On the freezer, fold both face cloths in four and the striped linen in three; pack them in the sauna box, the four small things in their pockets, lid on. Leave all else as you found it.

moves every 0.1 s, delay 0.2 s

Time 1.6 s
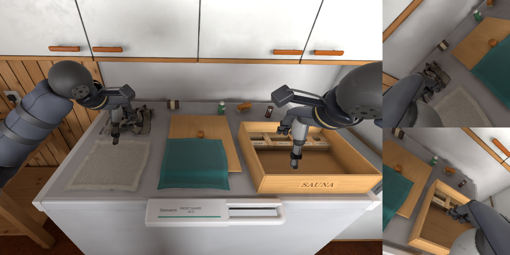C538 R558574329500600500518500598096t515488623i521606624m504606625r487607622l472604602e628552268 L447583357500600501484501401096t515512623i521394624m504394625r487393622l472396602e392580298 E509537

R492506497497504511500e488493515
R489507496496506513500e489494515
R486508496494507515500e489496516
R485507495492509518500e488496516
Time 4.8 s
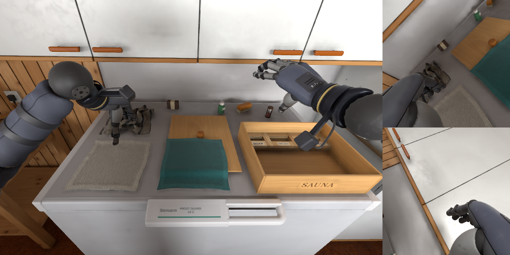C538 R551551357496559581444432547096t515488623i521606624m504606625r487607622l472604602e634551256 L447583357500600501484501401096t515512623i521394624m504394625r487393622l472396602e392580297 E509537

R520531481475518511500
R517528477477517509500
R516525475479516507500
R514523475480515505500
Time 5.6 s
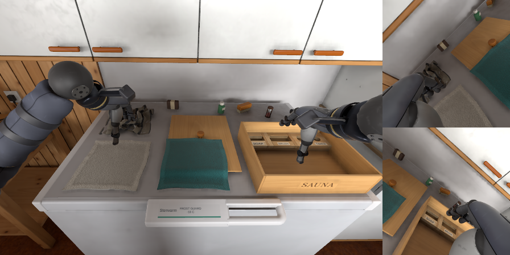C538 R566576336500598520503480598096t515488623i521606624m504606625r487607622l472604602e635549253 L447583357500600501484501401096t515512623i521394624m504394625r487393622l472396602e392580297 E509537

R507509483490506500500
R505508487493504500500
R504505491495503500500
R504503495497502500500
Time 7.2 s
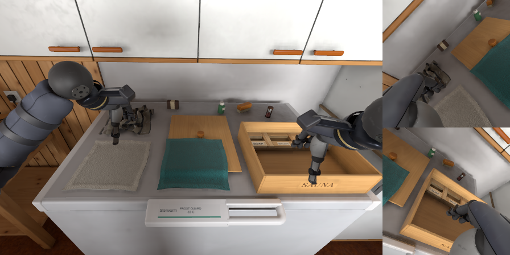C538 R570582325500600500517500599096t515488623i521606624m504606625r487607622l472604602e635548252 L447583357500600501484501401096t515512623i521394624m504394625r487393622l472396602e392580297 E509537

Li502500500m501500500r500538496l502520507
Lm502500500r502562471l505552498
Li502500500r503552451l507561471
Lr503524452l505539452
Lr501504474l502512465
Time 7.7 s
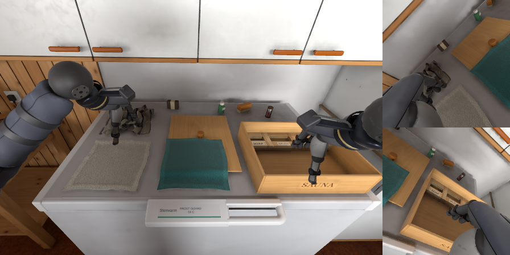C538 R570582325500600500517500599096t515488623i521606624m504606625r487607622l472604602e635548252 L447583357500600501484501401096t515512623i523395624m505394625r488449604l475437606e392580297 E509537

Ll500499484
Lr500500498
Lr500500499l500499497
Ri501500500r500492501l500499501
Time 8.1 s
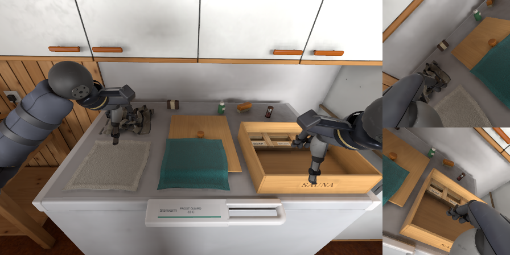C538 R570582325500600500517500599096t515488623i521606624m504606625r487607622l472604602e635548252 L447583357500600501484501401096t515512623i524395624m506394625r490460567l478461562e392580297 E509537

Ri502500500m501500500r500462496l502480507
Ri502500500m502500500r502438471l505448498
Rm502500500r502448450l507439471
Rr503476452l505461452
Rl502488465
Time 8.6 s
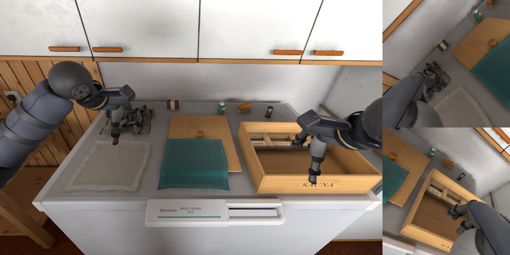C538 R570582325500600500517500599096t515488623i523605624m505606625r487564614l474578609e635548252 L447583357500600501484501401096t515512623i524395624m506394625r490460566l478461560e392580297 E509537

Rl500500484
Rl500501495
Rt500508501i500489501m500492500 L506501497t500492501i500511501m500508500
Rt500512501i500485501m500488500 L514500492t500488501i500515501m500512500
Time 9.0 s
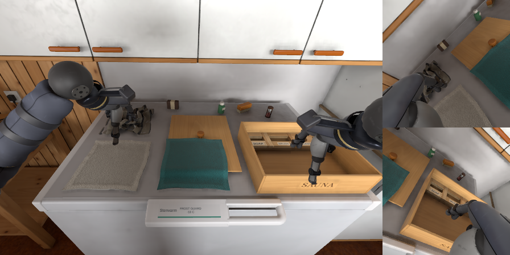C538 R570582325500600500517500599096t515488623i523606624m506606625r490540567l479538563e635548252 L447583357500600501484501401096t515512623i524395624m506394625r490460566l478461560e392580297 E509537

Rt500513501i501487500m500488500 L524499486t500487501i500513500m500512500
R502501500t500512500i501489500m500488500 L533499480t500488500i500511500m500512500e499497500
Rt500513500i500488500m500488500 L539498477499500500500t500487500i500512500m500512500e497487502
Rt500512500i500488500m500488500 L540498476t500488500i500512500m500512500e495479502
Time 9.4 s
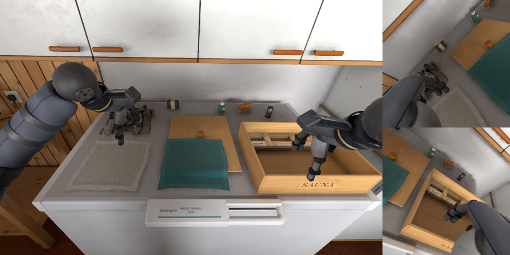C538 R570582325500600500517500599079t515499624i523591625m506595625r490540566l478539560e636548252 L453583354500600502484502401079t515501624i524409625m506405625r490460566l478461560e395580300 E509537

Rt500512500i500488500m500488500 L533499480t500488500i500511500m500512500e492479499
Rt500510500i500495500m500489500 L524500485t500490500i500505500m500511500e491484496
R501501500t500502500i500496500m500495500 L514500491t500498500i500504500m500505500e488492492
Rt500502500m500496500 L506500497t500498500m500503500e484497488
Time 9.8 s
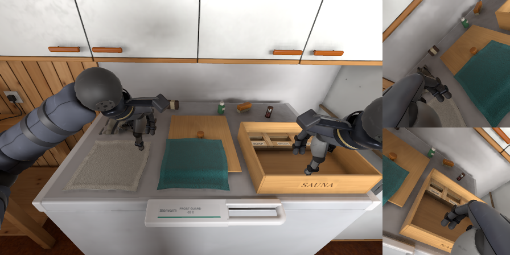C538 R570582325500600500517500599049t515514624i524576625m506580625r490540566l478539560e635548252 L467582344499600501484501401049t515486624i524424625m506420625r490460566l478461560e399572306 E509537

hold
Rt501512498i499494499m500494498r500501498l501500498 L502501500t501489498i499506499m500506498r500500498l501500498
Rt500503500i500498500m500498500r500500499l501500499 Lt500497500i500502500m500502500r500500499l501500500
Rt500499500i500502500m500501500 Li500499500m500499500r500500501
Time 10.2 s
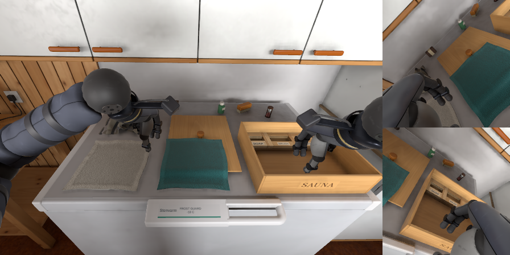C538 R570582325500600500517500599039t515519624i524572625m506573625r490540566l478539560e635548252 L471581342500600501484501401040t515481624i524428625m506427625r490460566l478461560e400569308 E509537

Rr500500501l500500501 Lt499504501r500500501
Ri500502500 L504501500t500502500i500498500
L504502500t500501500
hold
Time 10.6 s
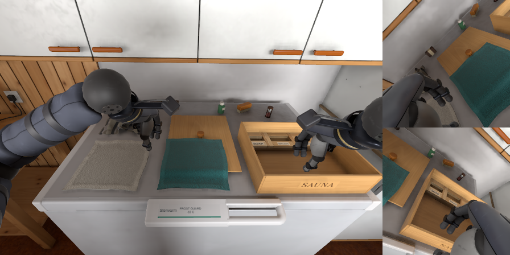C538 R570582325500600500517500599035t515522624i524572625m506571625r490540566l479539559e635548252 L471582342500600501484501401035t515478624i524429625m506428625r490460566l479461560e400569308 E509537

hold
hold
B501500504
B503500512
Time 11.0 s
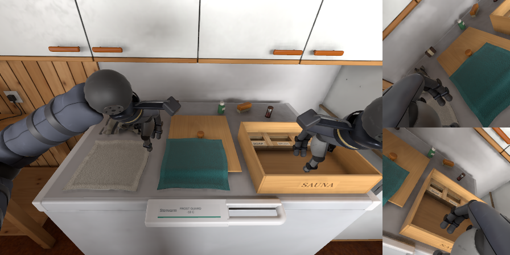C538 R570582325500600500517500599036t515521624i524572625m506572625r490540566l479539560e635548252 L472582342500600501484501401036t515479624i524428625m506428625r490460566l479461560e401570308 E509537

R502502500 L502501500499500500500 B506500524
R501502501 B508500536
L500501501 B510500547
B513501555
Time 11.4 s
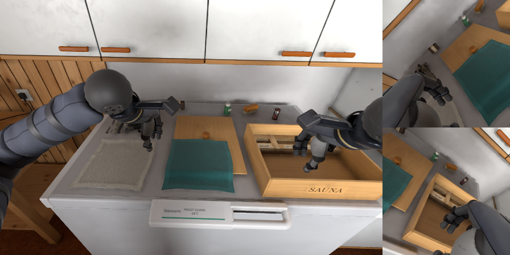C538 R569582325500600501517499599036t515521624i524572625m506572625r490540566l479539560e635548250 L471582342500600500484500401036t515479624i524428625m506428625r490460566l479461560e402570309 E509537

R500501500 L500501500 B515501562
L501501500 B516501568
B517501572
R501501500 B518501576
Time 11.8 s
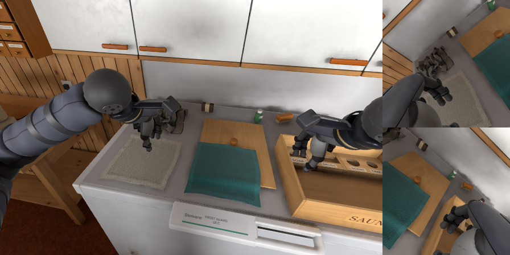C538 R569582325500600500517500599036t515521624i524572625m506572625r490540566l479539560e636548248 L471582342500600500484500401036t515479624i524428625m506428625r490460566l479461560e403570310 E509537

B518501577
L501501500 B518501577
B517501575
B516501571
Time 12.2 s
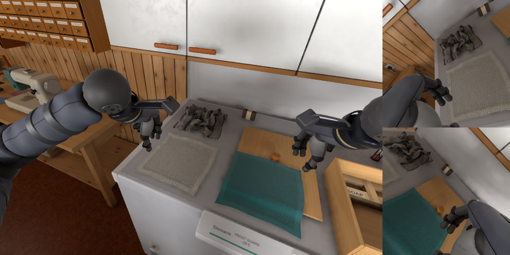C538 R569582325500600500517500599036t515521624i524572625m506572625r490540566l479539560e636548247 L471582342500600500484500401036t515479624i524428625m506428625r490460566l479461560e403570310 E509537

B516501566
B515501559
B512501552
R512503492 B509501541
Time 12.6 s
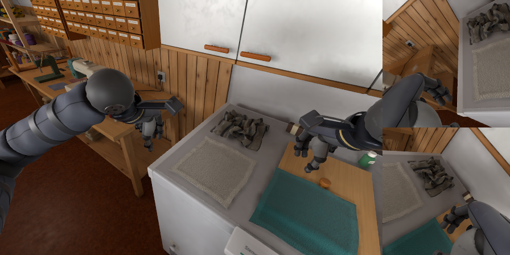C538 R572582324501600500517500599036t515521624i524572625m506572625r490540566l479539560e642549245 L474582341501600500484500401036t515479624i524428625m506428625r490460566l479461560e409570308 E509537

L507496488 B506501528
L495497490 B504501516
R481493497 L481501497
L474504502 B500501495
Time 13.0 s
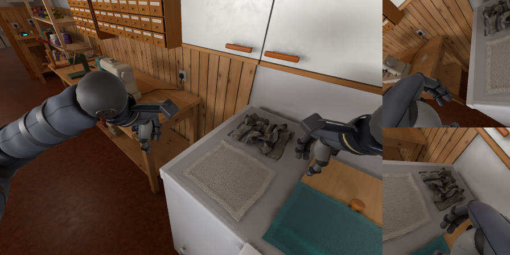C538 R566584321498600500517500598036t515521624i524572625m506572625r490540566l479539560e626548245 L467581338498600500483500401036t515479624i524428625m506428625r490460566l479461560e390569303 E509537

B500501482
B500501467
R508503498 B500501453
L520495492501501502500 B500500441
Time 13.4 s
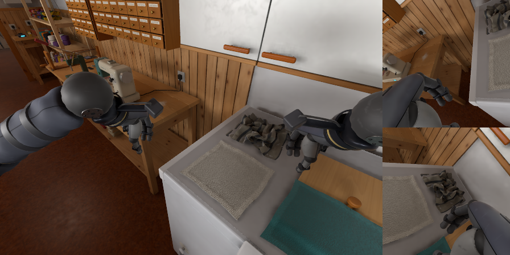C538 R563581322502600500517500599036t515521624i524572625m506572625r490540566l479539560e628546254 L465582339501600500484500401036t515479624i524428625m506428625r490460566l479461560e389570297 E509537

R527504488501501503500 L528494489 B500500434
B500500430
B501500427
B501500426
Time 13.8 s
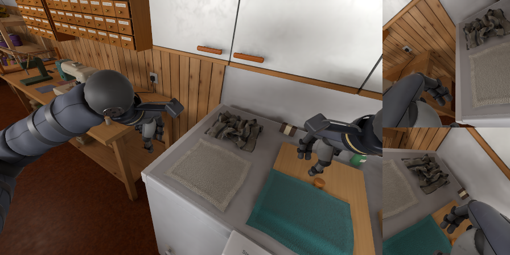C537 R573580324501600502517498598036t515521624i524572625m506572625r490540566l479539560e641549255 L475581341501600502483502401036t515479624i524428625m506427625r490460566l479461560e405570309 E509537

B500500427
B500501432
B500501437
B500501445
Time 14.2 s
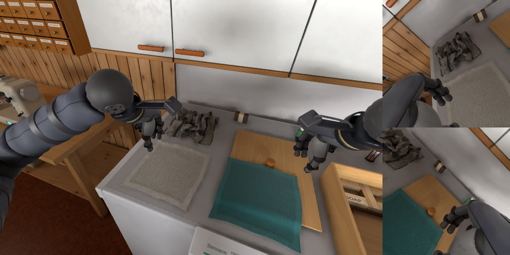C538 R570583325500600499517501599036t515521624i524572625m506572625r490540566l479539560e634548252 L472583341499600499483499401036t515479624i524428625m506427625r490460566l479461560e399569303 E509537

B500501455
B501501467
R498502503 L498502503 B501501480
R494499500
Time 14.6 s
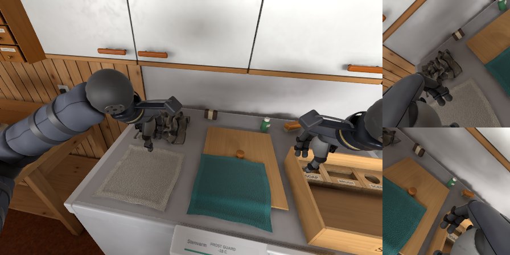C537 R570582325500600501517499598036t515521624i524572625m506572625r490540566l479539560e635548252 L472581342499600501483500401036t515479624i524428625m506427625r490460566l479461560e401570309 E509537

L496500496
hold
hold
hold
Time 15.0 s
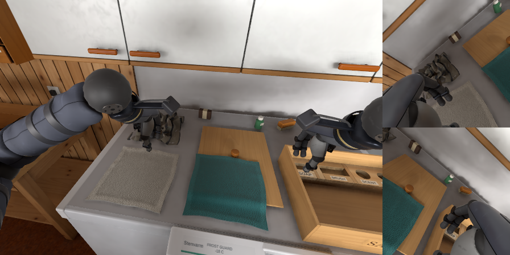C538 R570581325501600500517500599036t515521624i524572625m506572625r490540566l479539560e636548252 L471582342500600500483500401036t515479624i524428625m506427625r490460566l479461560e402570308 E509537

hold
hold
hold
hold
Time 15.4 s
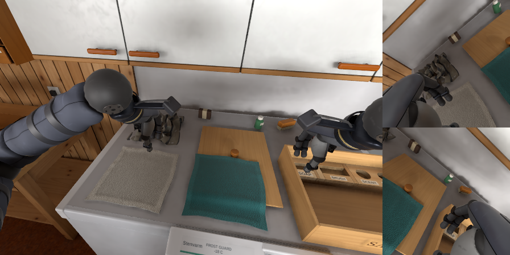C538 R570582325500600500517500598036t515521624i524572625m506572625r490540566l479539560e635548251 L471582342499600500483500401036t515479624i524428625m506427625r490460566l479461560e400570308 E509537

hold
R504502500 L504500500 B500500500 E498502
E484514
R502501499 L502500499 E467529
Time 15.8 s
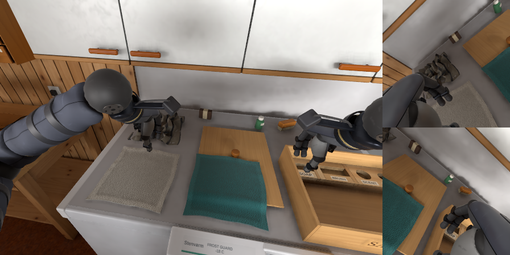C538 R570582325500600500517500598036t515521624i524572625m506572625r490540566l479539560e636548252 L472582342500600500483500401036t515479624i524428625m506427625r490460566l479461560e401570308 E509537

E459536
L501501500500500500500 E469527
hold
L503501500
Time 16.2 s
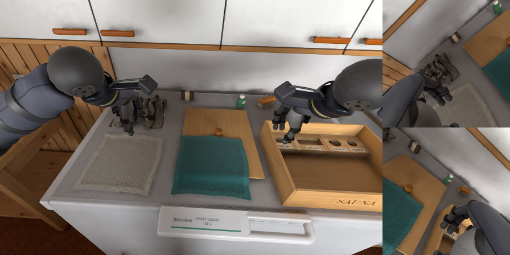C544 R557579335500600500504500600036t515521624i524572625m506572625r490540566l479539560e631546271 L457579339500600500496500400036t515479624i524428625m506427625r490460566l479461560e391567296 E502543

hold
hold
hold
hold
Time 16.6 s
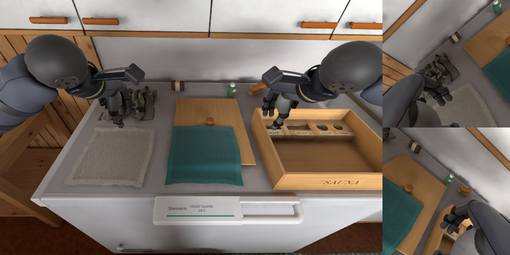C546 R553579337500600500501500600036t515521624i524572625m506572625r490540566l479539560e629545276 L453578337499600500500500400036t515479624i524428625m506427625r490460566l479461560e389566292 E500545

R497511497500498500500 L508510498500502500500
R493522494500495500500 L516520496500505500500
R490533492500492500500 L523530495500509500500
R487541490500490500500 L528537494500511500500
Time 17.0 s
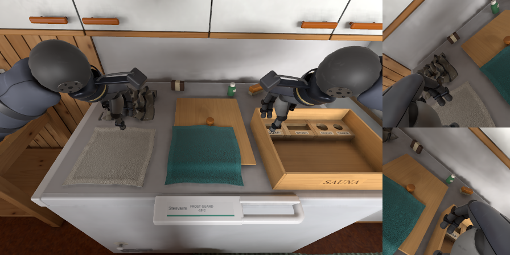C546 R551582336500600500498500600036t515521624i524572625m506572625r490540566l479539560e630546276 L455581337500600501497501400036t515479624i524428625m506427625r490460566l479461560e390567292 E500545

R485544489500489501500 L531540492500511500500
R485543489500489501500 L531541491500510500500
R486541489500489500500e486511523 L530541490500510500500
R486539489500490500500 L530541489500510500500
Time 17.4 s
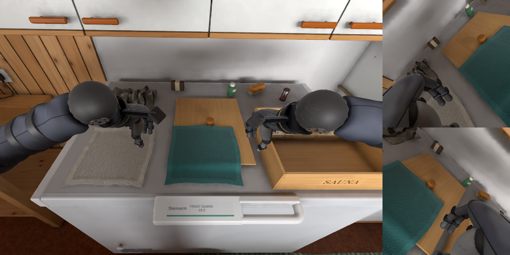C546 R545599332500600501484500599036t515521624i524572625m506572625r490540566l479539560e629552277 L466597333499600501482501402036t515479624i524428625m506427625r490460566l479461560e392576293 E500545

R487537490500491501500 L529540487500509499500
R488535490500493501500 L527537487500507499500
R491527492500496500500 L522529489500504500500e494512487
R495518495500498500500 L515520492500502500500
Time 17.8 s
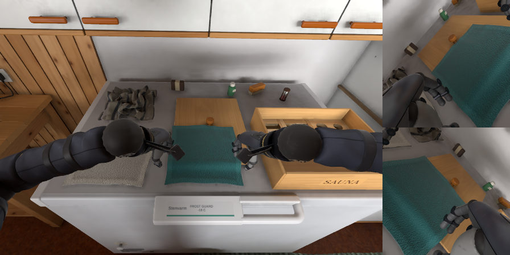C546 R539613328500600501471500596036t515521624i524572625m506572625r490540566l479539560e628559279 L477612329499600501469501405036t515479624i524428625m506427625r490460566l479461560e398587293 E500545

R498510498 L508511495
hold
hold
hold
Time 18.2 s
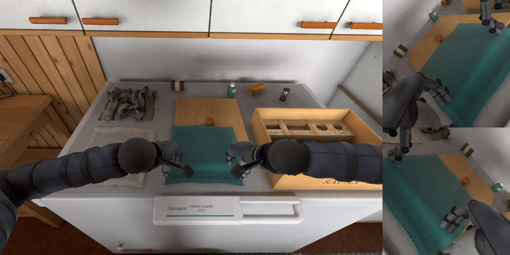C546 R535622325500600501467500594036t515521624i524572625m506572625r490540566l479539560e626563281 L483622325500600501465501406036t515479624i524428625m506427625r490460566l479461560e401592292 E500545

hold
R504510499 L502510501499500500500
R505519498499501501500 L502519501
R504523498 L502523500499501500500
R504522499 L502523500
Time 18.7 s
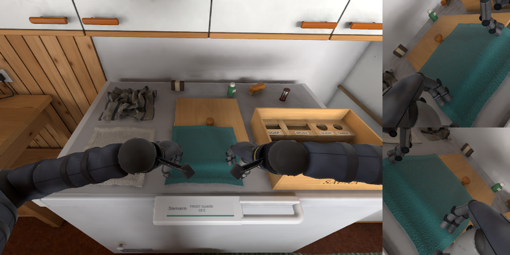C546 R535623325500600501467499594036t515521624i524572625m506572625r490540566l479539560e626564281 L484623325500600500465500406036t515479624i524428625m506427625r490460566l479461560e401593292 E500545

R503519500 L501519501
R502514500e486505517 L501514500
R501508500
Rm500501501 L500508500m501498502
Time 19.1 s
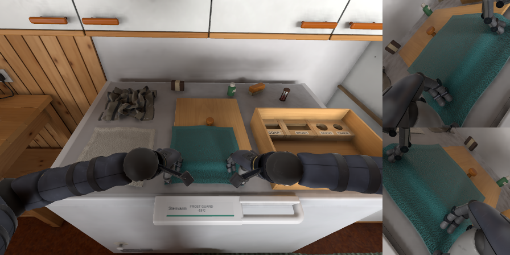C546 R536632324500600500468500595036t515521624i524572625m506572625r490540566l479539560e626568280 L484631326500600500464500407036t515479624i524428625m506429624r490460566l479461560e400597288 E500545

L501508501m501498502
Rm501502501
Rt501504501i500497501m500498501 Lt500496500i500504500m500502501
Ri500496500m500496500 Lt500495500m500504500
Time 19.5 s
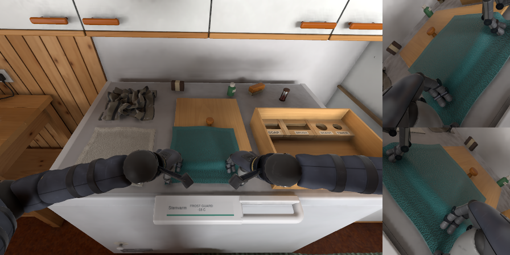C546 R536632325499600501468499595035t514521624i523572625m506571625r490540566l479539560e626568281 L484632326500600502464502407035t515479624i524428625m507430625r490460566l479461560e400597289 E500545

Rt501505500i500495500 Lt500495500i500505500m500505500
Rt501507500i500494500m500495501 Lt500495500i500505500m500505500
Ri500495500m500496501 Lt500495500i500505500m500504500
R503507501t501506500i500494500m500496500 Lt500495500i500505500m500504500
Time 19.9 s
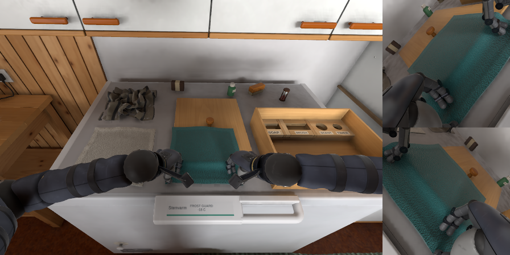C546 R536632325499600500467499595030t514523625i524568625m506567625r490540566l479539560e626568281 L484632326500600501464501407028t515476624i524432625m507434625r490460566l479461560e400597289 E500545

Rt500506500i500494500m500495500 Lt500495500i500505500m500504500
Rt500506500i500494500m500495500 Lt500494500i500505500m500504501
Rt500507499i500493499m500495500 Lt501494500i500506500m500504501
Rt500507499i500493499m500495500 Lt501494500i499506500m500505500
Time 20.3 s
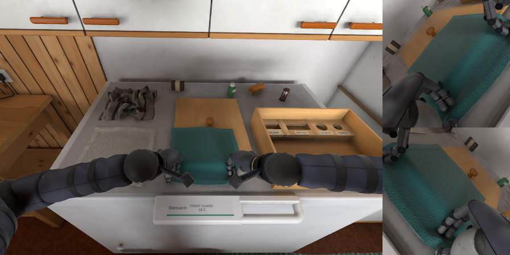C546 R536632325499600501467499595018t515529625i524562626m506562625r490540566l479539560e626568281 L484632326500600500464501407019t514471625i524437626m507439625r490460566l479461560e400597289 E500545

Rt501506500i500494500m500495500 Lt501494500i499507500m500506500
Rt501505500i500494500m500495500 Lt500494500i499507500m499506500
Rt500505500i499493500m500495500 Lt500493500i500508499m499506500
Rt500507499i499492498m500494499 Lt500493499i500509498m500506499
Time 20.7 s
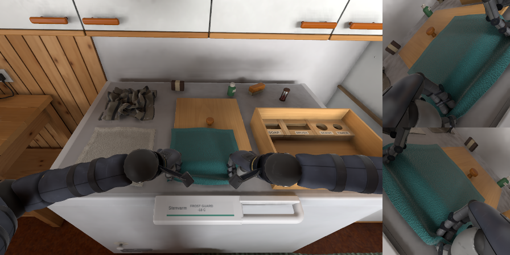C546 R536632325499600501467499594007t515535625i524556626m506557625r490540566l479539560e626568281 L484632326501600501464501407009t515466625i524442626m507444626r490460566l479461560e401597289 E500545

Rt500504499i499496499m500498499 Lt501495499i499508498m500504499
Rt502522492i497488496m499489495r500500498l500500498 Lt502478492i497511496m499509495r500500499l500500499
Rt504537482i494481491m498482490r500500497 Lt504462482i494518492m498517490r500500497l500500497
Rt507547472i492475487m497477486l501500497 Lt507452470i492524487m497522485
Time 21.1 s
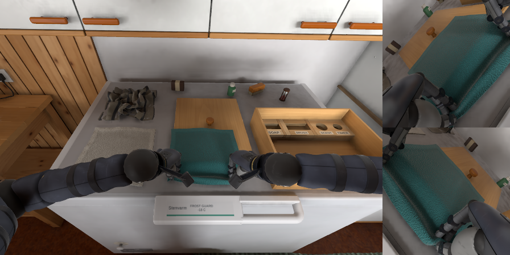C546 R536632325499600501467499595004t515536625i525553626m507555626r490540566l479539560e626568281 L484632326501600501464501407002t515464626i525448626m507447626r490460566l479461560e401597289 E500545

Rr500500497 Lt507453471r500500497l501500497
Rr500500497l501501497 Lm498521486r500500497
R504506500r500500497 L499506501r500500497l500500498
R504500501r500500497l500500498 L499500502r500500497l500500498
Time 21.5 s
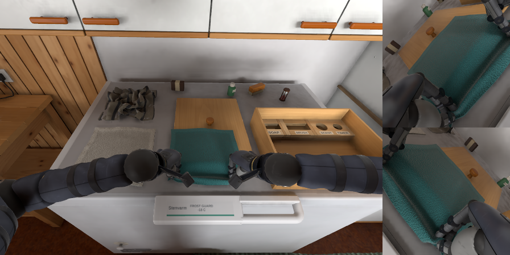C546 R536632325499600501467499594000t515538625i524552626m507553625r490540562l479539557e626568281 L484632326501600500464501407000t514461625i524448626m507448625r490460562l479460556e401597289 E500545

R504492503r500500497l500500498 L499492503r500500497l500500498
R504484504l500500498 L500484504l500499498
R504479504r499501498l500501498 L501479504r500499498l500499498e485483499
R504481503 L501480503l500499498
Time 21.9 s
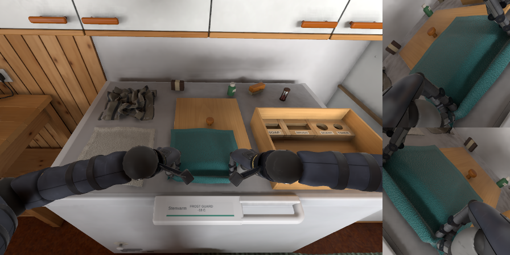C546 R536629325499600500467500595000t515539625i524552626m507553625r491540559l479540553e626567280 L484629326500600500464500407000t514461625i524448626m506448625r491460559l479460554e400596289 E500545

R503486503l500501499 L501485502
R503493502r500501499l500501499 L500492502r499499499l500499499
R504498501
Rr500501499 Lr499499499
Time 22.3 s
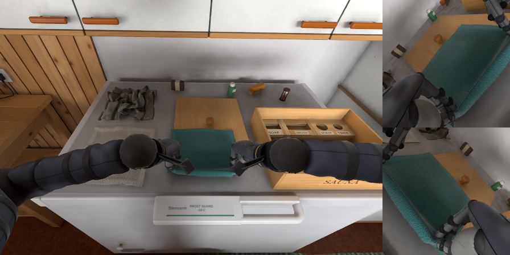C546 R536621326499600500467500595000t515539625i524552626m507553625r490541557l478541552e626563281 L484621327500600500464500407000t514461625i524448626m506448625r491459557l478459552e401592293 E500545

Rr500502499 Lr500498499
Rt506544473 L501501500
hold
hold
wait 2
